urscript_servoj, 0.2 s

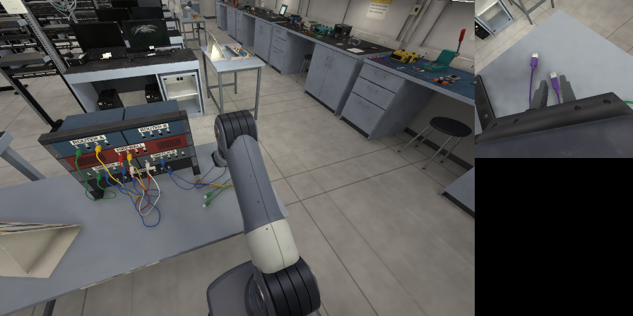R joints 0 63 77 -97 18 116, 707 -68 38, 64 -31 -71, -44 -90 0, 26. Torso joints 525. Base. Head -20 45. Camera 18 126 753, 66 -24 -71, -34 -94 0
servoj([-0.0003, 1.0969, 1.3453, -1.6876, 0.3124, 2.0258])
rq_move(194)
set_torso([0.525])
set_base([0.000, 0.000, 0.0000])
set_head([-0.3506, 0.7855])

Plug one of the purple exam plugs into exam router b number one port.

servoj([0.0017, 1.1304, 1.3299, -1.7481, 0.3135, 2.0867])
